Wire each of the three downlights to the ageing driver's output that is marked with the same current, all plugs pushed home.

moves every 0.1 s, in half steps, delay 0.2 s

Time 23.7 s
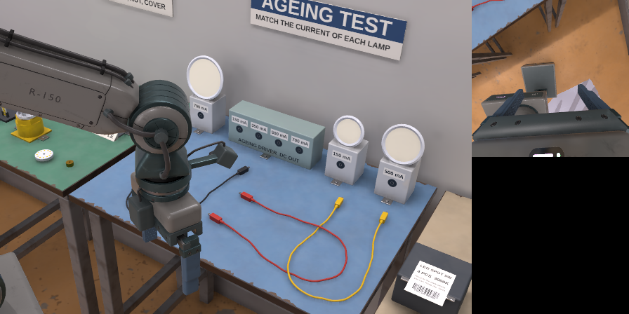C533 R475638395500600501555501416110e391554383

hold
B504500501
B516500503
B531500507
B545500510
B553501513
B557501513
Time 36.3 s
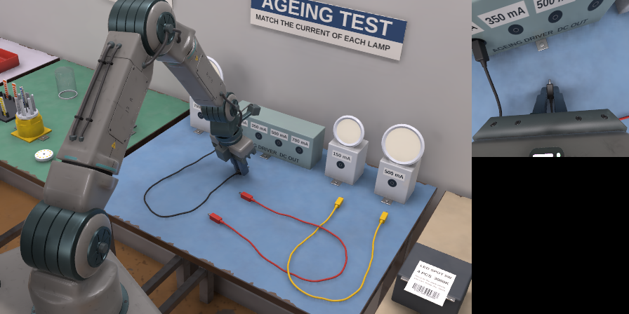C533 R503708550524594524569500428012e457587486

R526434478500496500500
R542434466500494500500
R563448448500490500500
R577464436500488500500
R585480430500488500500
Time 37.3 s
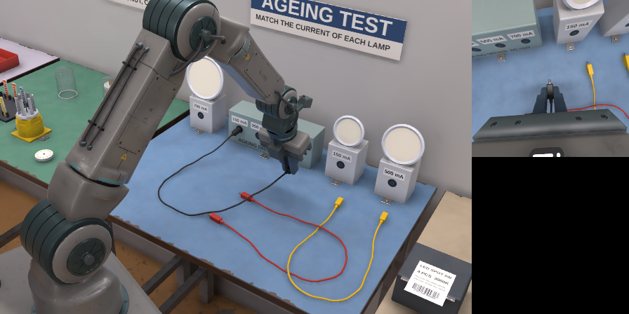C533 R536690524520594527580500440012e480577459

R580524525
R558524543502496499500
R538520546
R525516536
R512508521499500498500
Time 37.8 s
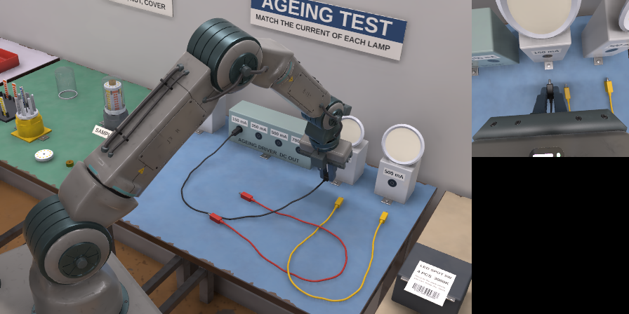C533 R556696530518594529583500445012e494590461

hold
hold
hold
R510498512
R516498523
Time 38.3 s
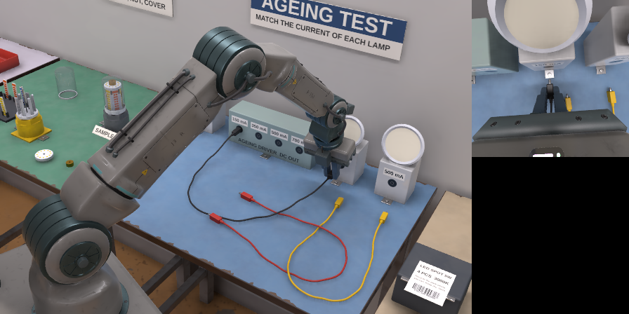C533 R557697532519594528583500445012e494593463

R516500523
R511500517
R509498514
R507500512
R511500514
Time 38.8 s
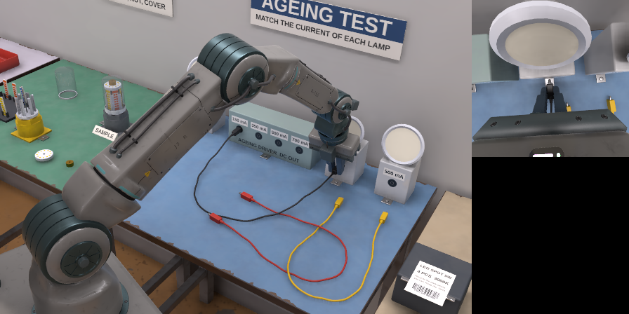C533 R561697537519594528584500445012e496597466

R513500515
R515500519
R516500523503500497500
R514500517
hold
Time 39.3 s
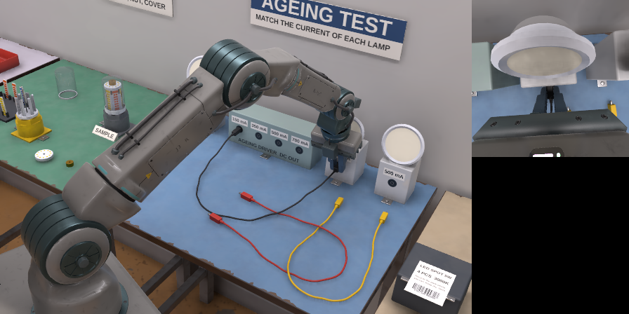C533 R562697539517595527584500445012e497601468

hold
R509502508
R505502503
R508502506505500496500
R509502511
R513502515
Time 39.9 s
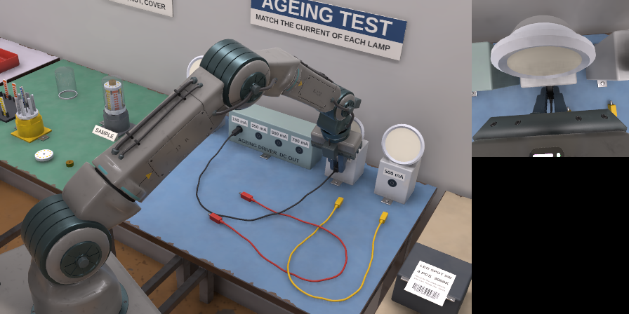C533 R562697539518594528584500445012e497600468

R515502519
R517502520
hold
hold
R518502522
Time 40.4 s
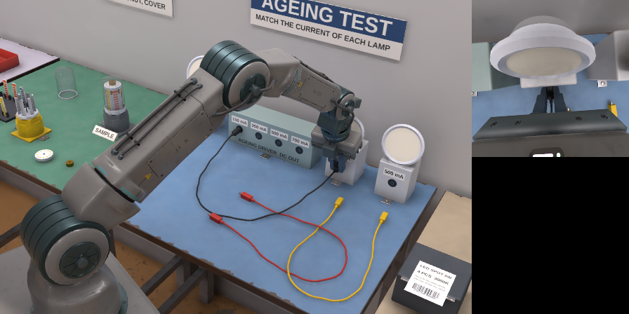C533 R562697539517595527584500445012e497601468

R519502526
R519502526
hold
hold
hold
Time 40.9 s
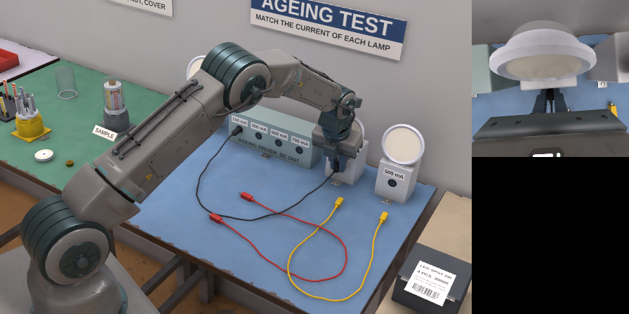C533 R562697540517595527584500445012e497602469

R509502511
R504502502506500495510
R503502500
hold
hold
R499498498
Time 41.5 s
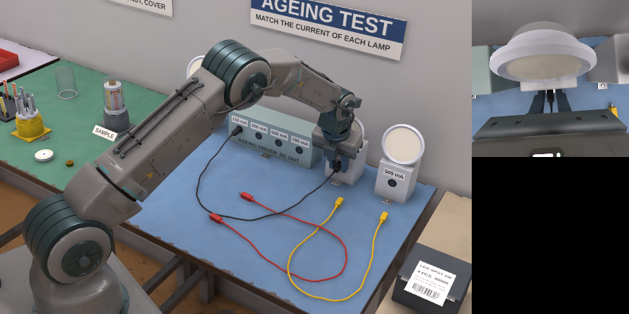C533 R563697540519594529584500445022e497600468

R496496493
R494494489498500501500
R495496491
R497500497
hold
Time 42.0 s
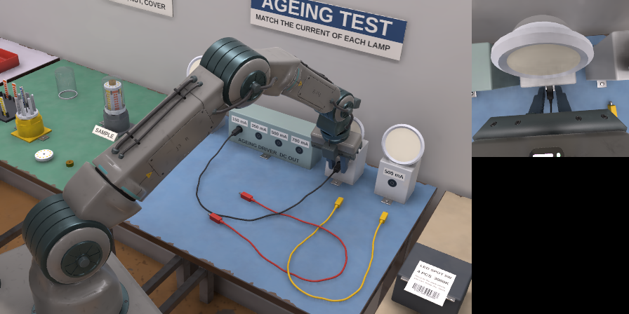C533 R562697539519594528584500445022e497599467

R500500500500500500478
hold
hold
hold
hold
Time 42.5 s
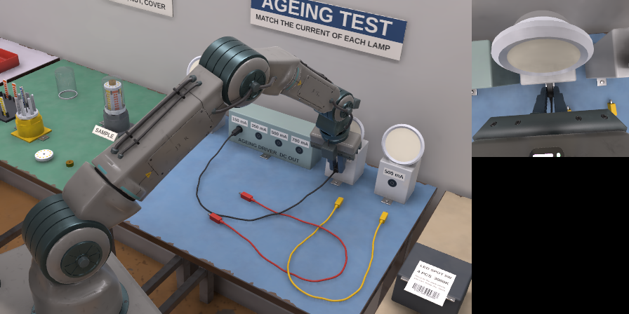C533 R561697539518594528584500445012e497599467

hold
R504500505
R506500508
R510500515
R514500520
R515500521
R517500520
hold
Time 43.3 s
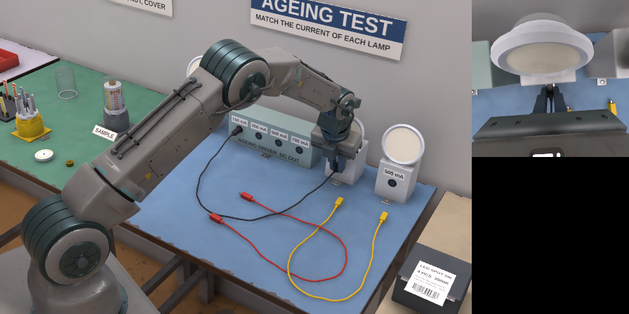C533 R561697539517595526583501445012e497601468

hold
R519500523
R520500527
hold
hold
hold
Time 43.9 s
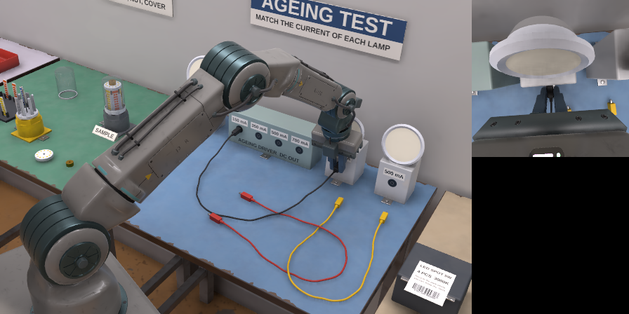C533 R562697539516595525583501445013e497602469

hold
R510500512
R504500502508500494510
R503498500
hold
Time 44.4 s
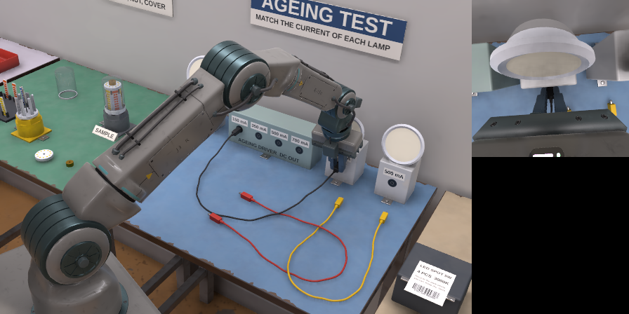C533 R562697540518595527583500445022e497600468

hold
hold
R496502495
R495500491
R496500493
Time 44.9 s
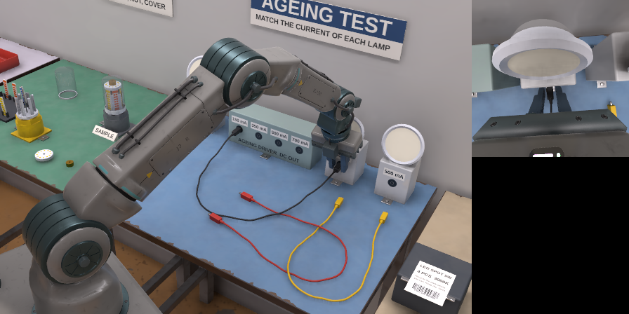C533 R562697539519594529583500445022e497599467

hold
hold
R498498501500500500478
hold
R500500500
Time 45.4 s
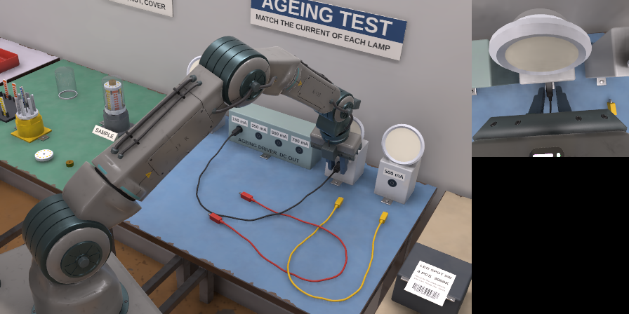C533 R561697538519594529583500445018e496598467

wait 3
R500500497
hold
hold
R499500498500500500522
hold
R499500498
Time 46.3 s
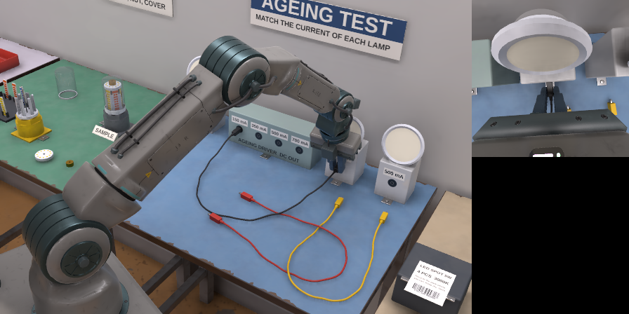C533 R561697538519594529584500445032e496598466

hold
R499486493
R498462481
R506456456
R525468427500498500500
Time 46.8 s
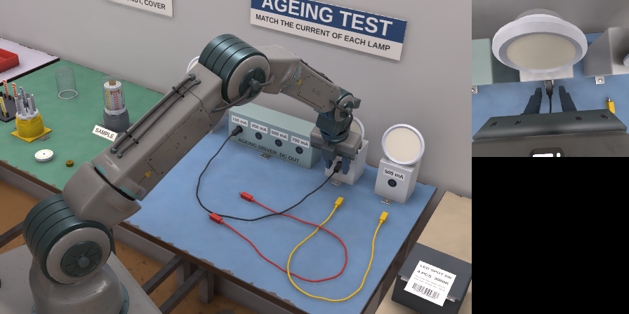C533 R561693536519594529583500445034e495595464

R547490406498496501500
R561510398498496501500
R564522408500496500500
R564526424500496500500
R558524447
